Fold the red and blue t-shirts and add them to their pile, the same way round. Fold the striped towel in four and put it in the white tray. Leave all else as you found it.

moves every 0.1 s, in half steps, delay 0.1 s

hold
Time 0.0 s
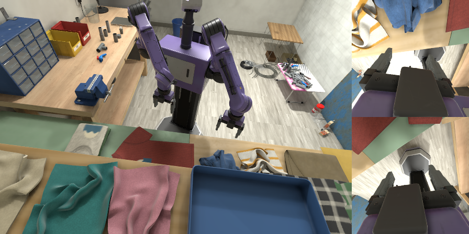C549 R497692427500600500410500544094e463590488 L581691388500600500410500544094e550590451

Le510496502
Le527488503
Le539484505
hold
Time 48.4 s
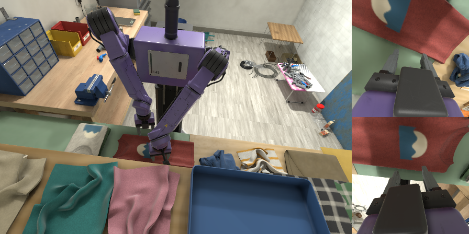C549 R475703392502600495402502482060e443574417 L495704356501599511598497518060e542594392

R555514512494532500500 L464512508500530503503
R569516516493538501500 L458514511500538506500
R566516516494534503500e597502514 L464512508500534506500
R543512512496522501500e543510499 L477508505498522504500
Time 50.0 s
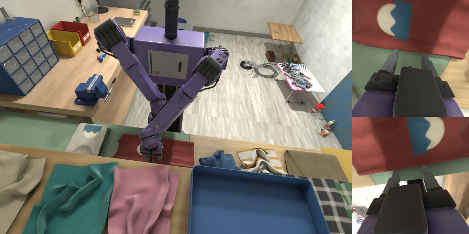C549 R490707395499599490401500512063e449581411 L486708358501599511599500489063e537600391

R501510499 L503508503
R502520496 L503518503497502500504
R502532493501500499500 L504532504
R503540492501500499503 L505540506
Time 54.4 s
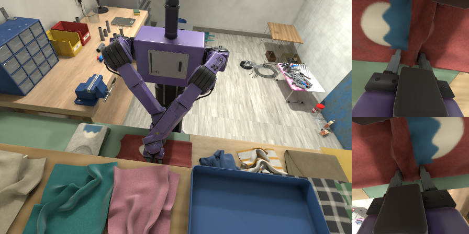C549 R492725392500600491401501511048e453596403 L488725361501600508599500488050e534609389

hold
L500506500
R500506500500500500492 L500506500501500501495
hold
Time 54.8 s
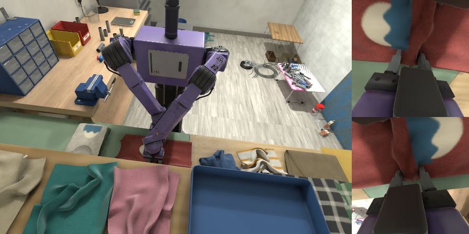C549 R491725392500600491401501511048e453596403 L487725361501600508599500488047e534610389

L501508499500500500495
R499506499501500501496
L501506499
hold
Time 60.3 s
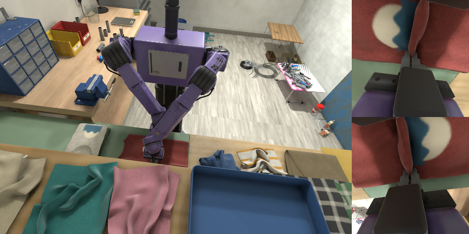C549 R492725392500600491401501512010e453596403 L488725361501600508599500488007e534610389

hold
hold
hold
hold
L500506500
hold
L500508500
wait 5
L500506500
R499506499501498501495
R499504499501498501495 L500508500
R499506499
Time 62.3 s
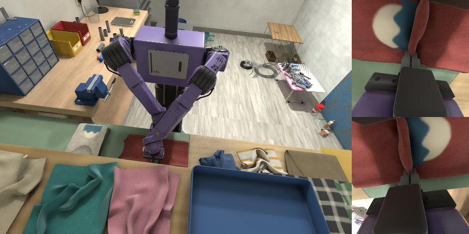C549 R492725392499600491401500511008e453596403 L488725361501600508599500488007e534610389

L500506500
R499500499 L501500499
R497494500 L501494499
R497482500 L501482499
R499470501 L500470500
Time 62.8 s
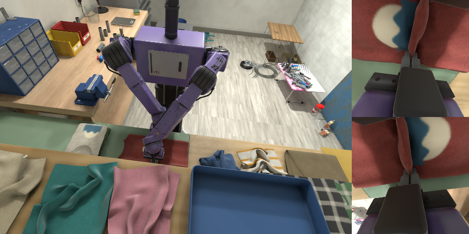C549 R491725392499600491401500511008e453595404 L488725361501600509599500488007e535609389

R499458501500502500500 L500458500
R499452501 L500450500
R499444501e464466514 L500442500
R500436503 L499434499
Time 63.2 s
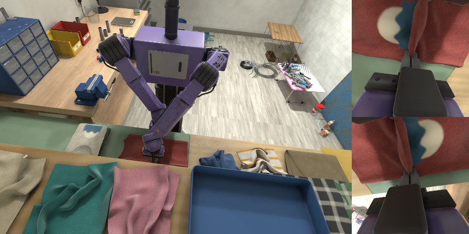C549 R491717392499600491401500512008e449589406 L488717361501600508599500488007e536602390

R499424501 L499424499
R499414501 L499414501
R500406503e446454533 L498406504
R498404504 L500402503
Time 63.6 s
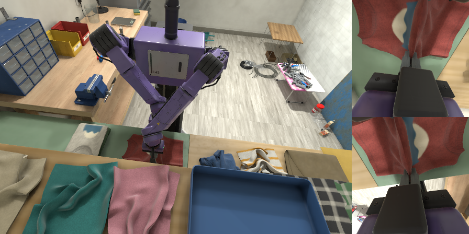C549 R491706392499600491401500512008e444583409 L488706361501600508599500488007e539596392

R498404504 L499402501
R499406501 L499406501
R500412503e456468535 L499412501
R499418501501498501500 L500418503
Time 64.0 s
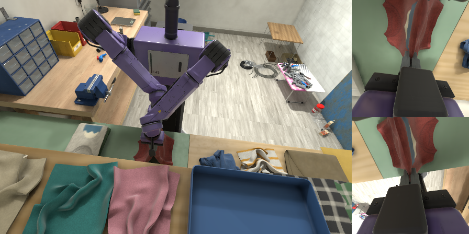C549 R491689392500600491401501512008e435575416 L487689361501600508599500488007e543586396

R497428500501492501500 L500428503501492499500
R494438500500484500500 L503438503501484499500
R487444501500474500500 L507444505501474499500
R481448503500468500500 L510448505500470500500
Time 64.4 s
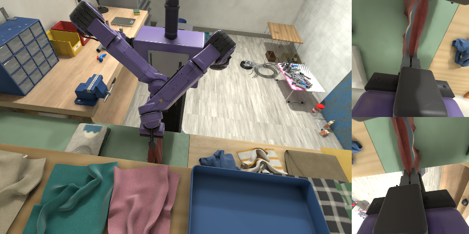C549 R490676393500600491400500508008e427571421 L487676361501600509600500492007e546579400

R474454504500466500500e440508520 L514454506500466500500
R470458506500464500500e438512518 L517458506500464500500
R469468504501464501500e441516516 L517466506500464500500
R470476503501464501500e448516512 L515474508501464499500
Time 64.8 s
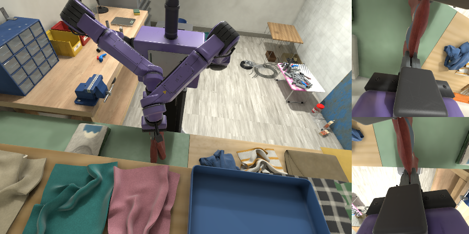C549 R486668393502600491401501488008e417572425 L490668362499600508599500511007e548574404

R472484502501464501500e454518509 L512484508501464499500
R473488500499464501500e457520509 L511490509500464500500
R473492500499464501500 L508492512500464500500
R475494499500464500500 L509494513500464500500
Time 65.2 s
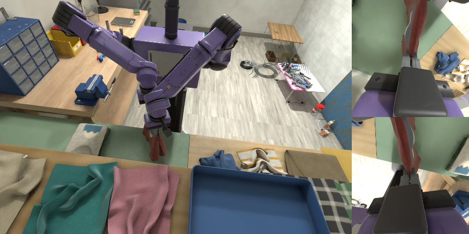C549 R481664393503600492406501467008e409575427 L492664364497600508595500533007e549570408

R475494496500464500500 L509494513500464500500
R475496493500464500500 L509496513500464500500
R473496492500464500500 L508496515501464499500
R473498492500464500500 L506496516501464499500
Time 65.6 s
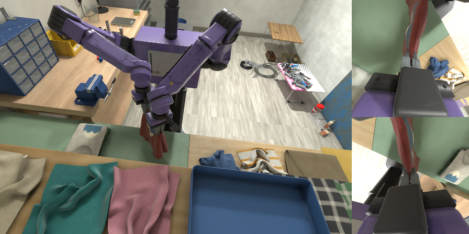C549 R477663393505600493415501448008e402579428 L493663366496600507585500552007e549567412

R476498492499466501500 L506496516500466500500
R479498492499470501500e472526502 L505498514500470500500
R483498494500476500500e479522500 L504498513500476500500
R486500494500482500500e483518502 L502500509500482500500
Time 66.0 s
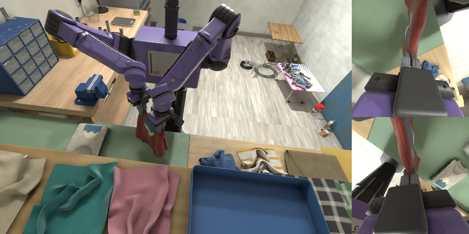C549 R472663391506600494429500430008e396584429 L494663369494600506572500570007e549564416

R490500495500488500500 L501500504500488500500
R496500498
hold
hold
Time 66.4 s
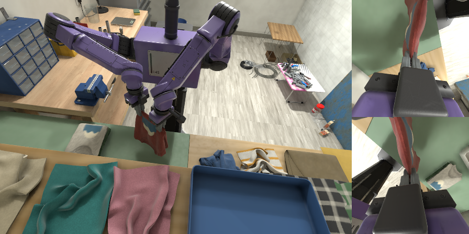C549 R471663391507600494433500426008e395585430 L494663370494600506567500574007e548564417

hold
hold
hold
hold
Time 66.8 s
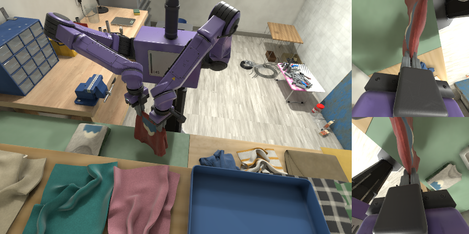C549 R471663391507600494433500426008e395585430 L495663370494600506567500574007e548564417

hold
hold
hold
hold
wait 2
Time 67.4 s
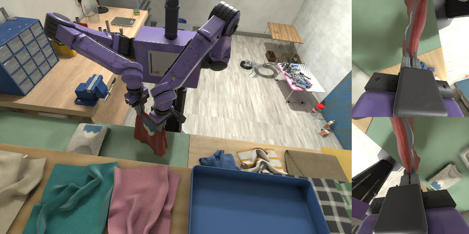C549 R471663391507600494433500426008e395585430 L495663370494600506567500574007e548564417

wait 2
B500500498
B500500489
B500500474
L497500503 B500500457
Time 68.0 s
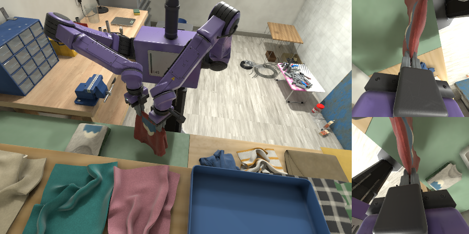C549 R470663391507600494432500426008e394585431 L494663370494600506568500574007e548564417

R496500501 L494500503 B500500444
B500500435
R497500503 B500500430
B500500430
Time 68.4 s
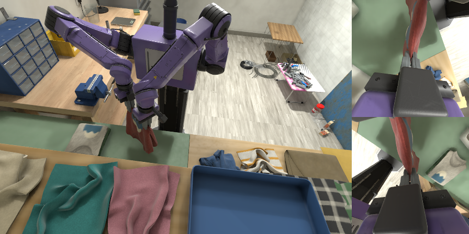C549 R454663399506600493420500440008e386585455 L473663374495600507580500560007e533564409

B500500435
B500500443
B500500455
B500500470
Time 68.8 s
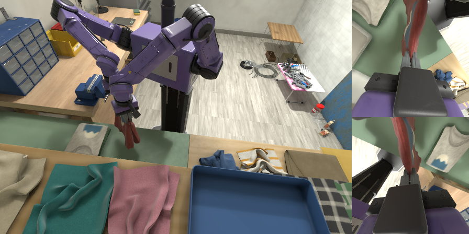C549 R441663409505600492411500454008e384585472 L456663381497600508589499546007e523564406

B500500487
R504498496 L506500497
hold
hold
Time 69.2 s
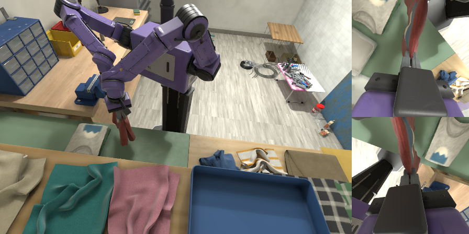C549 R438663412504600492409500459008e384585478 L451663383497600508591500541007e519564405

L500498500
hold
R499500501
L500500500
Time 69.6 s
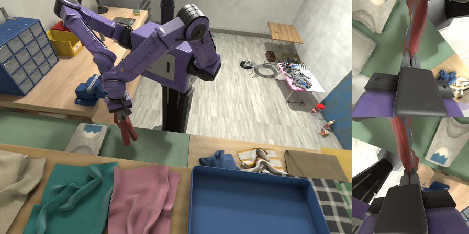C549 R438663412504600492409500459008e384585478 L451663383497600508591500541007e520564405

hold
hold
hold
hold
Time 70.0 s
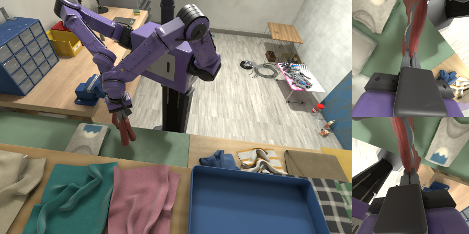C549 R438663412504600492409500459008e384585478 L451663383497600508591500541007e520564405

hold
hold
hold
hold
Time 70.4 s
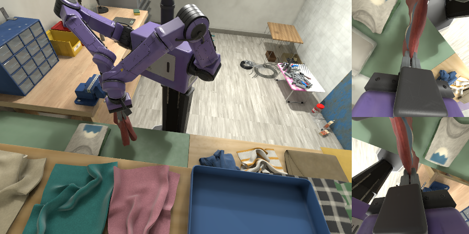C549 R438663412504600492409500459008e384585478 L451663383497600508591500541007e520564405

hold
hold
hold
hold
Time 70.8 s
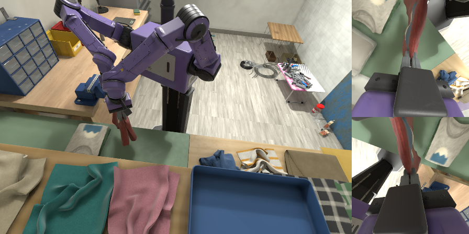C549 R438663412504600492409500459008e384585478 L451663383497600508591500541007e520564405

hold
hold
hold
Le516508470
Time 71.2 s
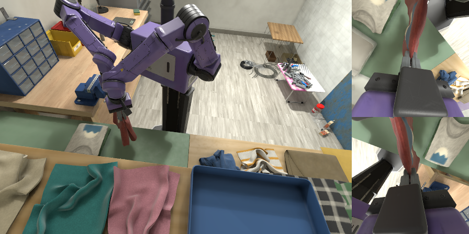C549 R438663412504600492409500459008e384585478 L451663383497600508591500541007e520564405

Le531518436
Le542530413
Le544542409
Le542552410
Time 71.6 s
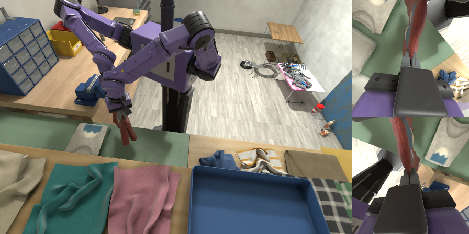C549 R438663412504600492409500459008e384585478 L451663383497600508591499541007e524566397

L500500500e538560411
Le534568415
Le531576421
Le527584426
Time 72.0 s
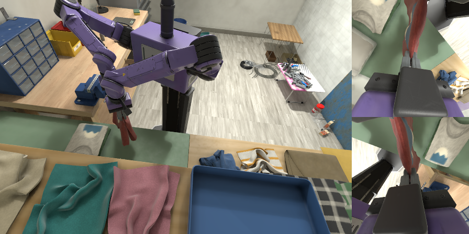C549 R438663412504600492409500459008e384585478 L451663383497600508591499541007e532579378

Le522592432
Le517596438
R497500500 L499500499e509592451
R486498491499494501500 L492498494499494501500e503564470
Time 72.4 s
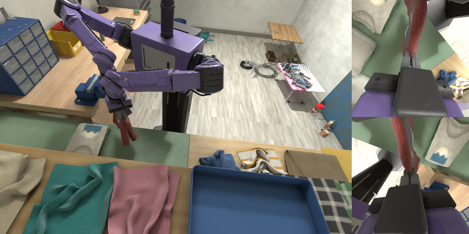C549 R438663412504600492409500459008e384585478 L451663383497600508591500541007e535595367

R471496480497486503500 L484496488498486504500
R452494468495478507500 L474496483495478507500
R440494460494472508500 L467496479497472508500
R431496454494470508500 L461494476495470510500
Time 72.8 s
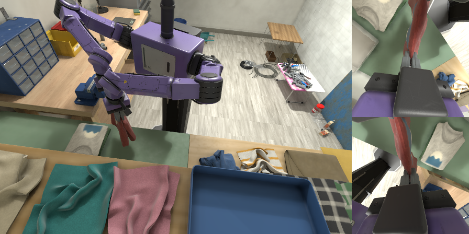C549 R432662408503600491413498451008e383587479 L448662381494600506587502549007e535599366

R430496453492468510500e483530502 L460494474495468510500
R430496450492468510500 L457494474494468511500
R430496450492468510500 L456496472494468511500
R431496452492468510500 L456496472494468511500
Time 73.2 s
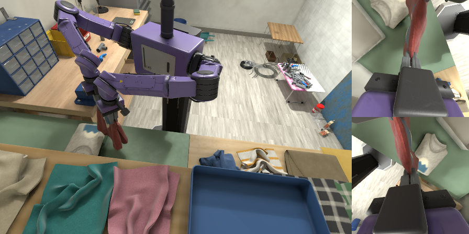C549 R421661400500599487424492435008e380591479 L441661377488599501576509564007e532597367

R433496450491468508500 L456496472494468511500e477498507
R434496449491468508500 L456496472494468511500
R433498447491468508500e491528490 L456498472495468510500
R433500447491470508500e491530487 L455500471492470510500
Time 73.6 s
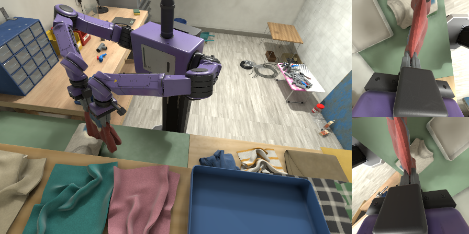C549 R409661391499598483438485423008e379595478 L434661372482598495562515577007e527596369

R435500446490472507500 L453500472490472507500
R435500446488474505500 L452500471488472505500
R437500446488474505500 L452500471488474505500
R437502446487474506500 L452502471488474505500
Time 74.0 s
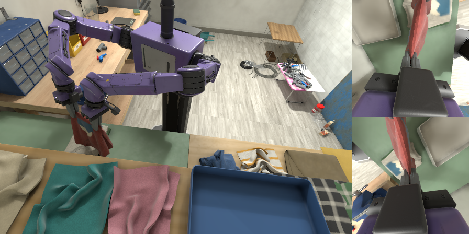C549 R398661382499597477453479414008e377600475 L426661367480597487547521586007e521596372

R439502445487474506500 L450502472488474505500
R439504442488474505500e497532479 L449504471488474505500e448512529
R439504442488474505500 L447504472488474505500e445518529
R439506442487472504500 L446506471488474505500
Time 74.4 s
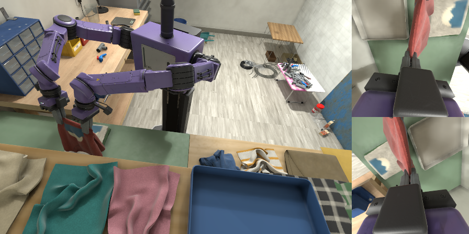C549 R387662372500596471467473410008e377604472 L417662362481595478533528590007e512596376

R440506443487474504500 L446506471488474505500
R446506447487476504500 L450506472488474505500
R453504451488478505500 L454504477490478504500e446536536
R461504460491482505500 L463504480493482504500
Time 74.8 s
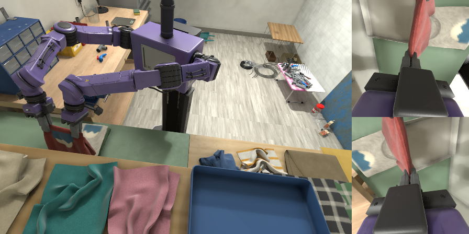C549 R377663362503594465482466408008e378609466 L408663356483593469518534592007e502600382

R472502469493486504500 L472504485494486503500
hold
R495498491 L494500497
hold
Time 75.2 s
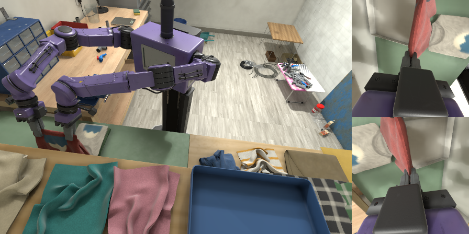C549 R372664357505593462490463408008e380612462 L403663354484592465510537592007e495606387

L501500501499500501500
hold
hold
hold
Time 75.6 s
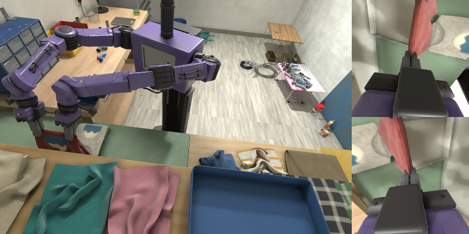C549 R372663357504592462490463408008e380612462 L403663354484592464510537592007e495605387

hold
L500498500
hold
hold
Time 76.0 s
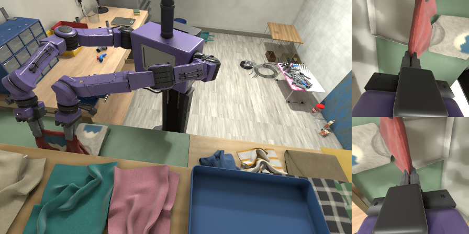C549 R372663357504592462490463408008e380612462 L403663354484592464510538592007e495605387

hold
hold
hold
hold
hold
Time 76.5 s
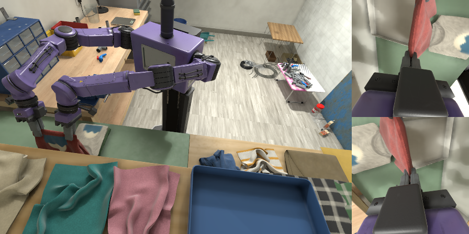C549 R372663357504592462490463408008e380612462 L403663354484592464510537592007e495605387

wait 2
R501502501 L500502500
R503510500 L503510500
R504522502 L506522500
R507536505 L508534503
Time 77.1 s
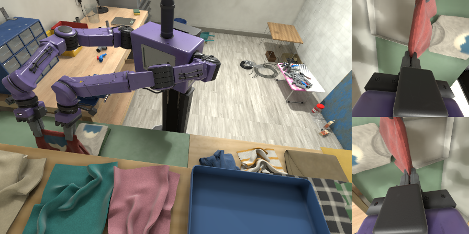C549 R372664357504592462490463408008e380612462 L403664354484592464510537592007e495606387

R510544508 L508542506
R509542513 L508542512
R508534517e488520519 L509534516500498500500
R507524526e486512526 L509524524
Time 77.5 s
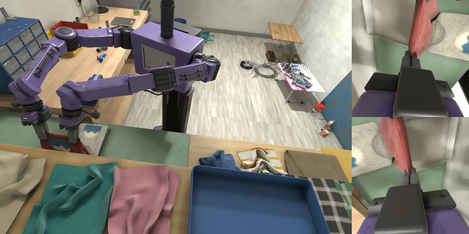C549 R374671359504592462490463408008e378615464 L405671355484592464510537592007e496607385

R508518536501498499500e484508533 L508518536503500500500
R509514546 L508514544503500500500
R509512551 L509512551e504490499
R509514551501500499500 L509514551501500499500
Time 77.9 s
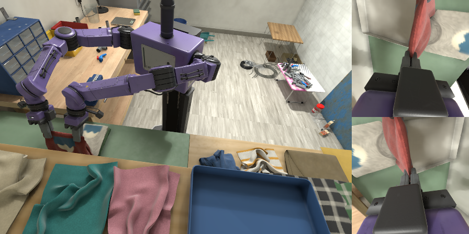C549 R375674364505593463490463408008e376616468 L406674360484592465510537593007e497605385

R508518550 L508518550
R506522548503500500500 L506522548503500500500
R505526547503498500500 L506526548
R506528546 L506528548
